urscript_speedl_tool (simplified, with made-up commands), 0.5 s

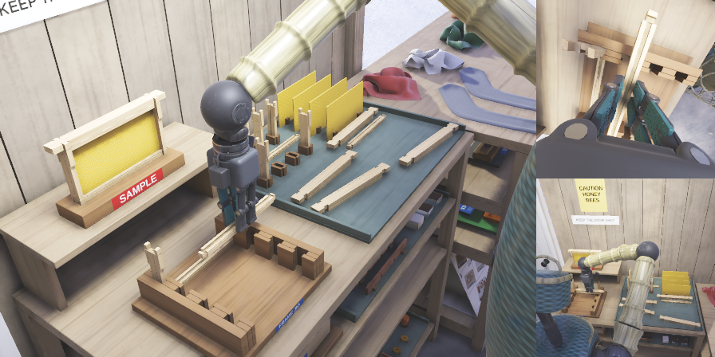R -87 615 813, 1 100 0, 80 -1 -60, 18. Base. Camera 1614, -3 55 84, 100 5 0

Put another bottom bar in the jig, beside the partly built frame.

speedl(in_tool([-0.093, -0.011, 0.065, 0.00, 0.00, 0.00]), a=5)
rq_move(254)
set_base([0.000, 0.000, 0.000])
